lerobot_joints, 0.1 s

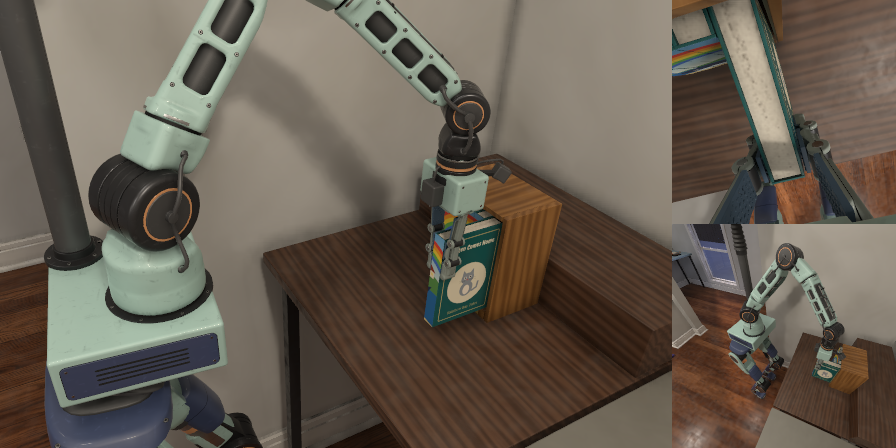R joints -27 33 -36 108 25 48 -28, 497 -12 160, -1 0 -100, 11 -99 0, 25. Torso joints 359. Base. Camera 5 -720 752, 32 79 -53, 93 -37 2
{"j1.pos": -26.7, "j2.pos": 32.8, "j3.pos": -35.9, "j4.pos": 107.5, "j5.pos": 25.2, "j6.pos": 48.3, "j7.pos": -28.3, "grip.pos": 18, "t1.pos": 359.4, "forward.pos": 0.0, "left.pos": 0.0, "turn_left.pos": 0.0}

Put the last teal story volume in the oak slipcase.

{"j1.pos": -25.5, "j2.pos": 35.3, "j3.pos": -35.0, "j4.pos": 102.8, "j5.pos": 25.8, "j6.pos": 50.1, "j7.pos": -27.7, "grip.pos": 0, "t1.pos": 359.5, "forward.pos": 0.0, "left.pos": 0.0, "turn_left.pos": 0.0}
